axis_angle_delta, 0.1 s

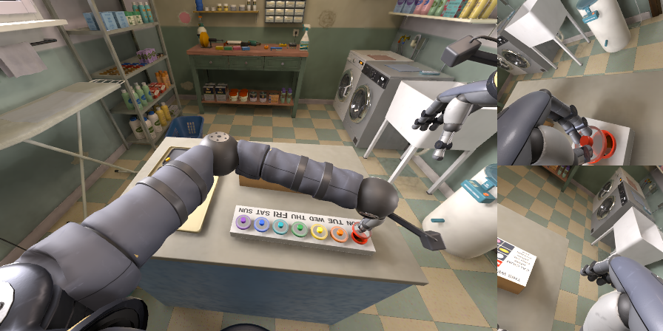R 567 -223 339, 0 0 -100, 100 0 0, 96, tips 15 -12 123, 21 106 124, 4 106 125, -13 107 122, -28 104 102. L 482 -187 93, 0 1 -100, -83 55 0, 7, tips 14 -34 124, 24 -57 126, 6 -56 125, -10 -43 56, -22 -42 51. Base. Head 20 42. Camera 129 27 557, 70 25 -67, 34 -94 0

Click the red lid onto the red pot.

right position: 0.0 0.1 0.0
left position: 0.1 -0.4 -0.6; rotation: -0.78 -0.62 0.08 0.4; gripper: 0.0; thumb: 0.3 -1.2 -0.4; index: -0.1 0.8 -0.2; middle: 0.0 0.3 -0.1; ring: 0.0 0.0 0.0; little: 0.1 0.0 0.0
base: 0.0 0.0 0.0
